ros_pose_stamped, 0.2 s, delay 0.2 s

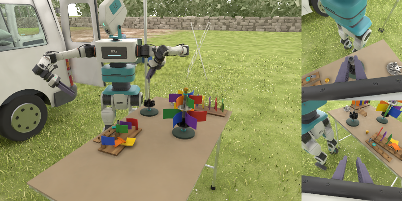R 475 -235 1002, -22 67 -71, 95 31 0, 31. L 279 287 1075, -38 -43 -82, -75 67 0, 16. Base. Camera 1844 446 1527, -92 -9 -38, -9 100 -1
right_pose: {position: {x: 0.4749, y: -0.2348, z: 1.0022}, orientation: {x: -0.540, y: -0.749, z: -0.227, w: 0.310}}
right_gripper: {position: 0.0314}
left_pose: {position: {x: 0.2791, y: 0.2872, z: 1.0754}, orientation: {x: 0.390, y: -0.871, z: 0.122, w: 0.275}}
left_gripper: {position: 0.0165}
base: {forward: 0.0000, left: 0.0000, turn_left: 0.000}

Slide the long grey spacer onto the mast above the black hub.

left_pose: {position: {x: 0.2790, y: 0.2870, z: 0.9937}, orientation: {x: 0.390, y: -0.870, z: 0.123, w: 0.274}}
left_gripper: {position: 0.0000}
base: {forward: -0.0002, left: 0.0000, turn_left: 0.000}
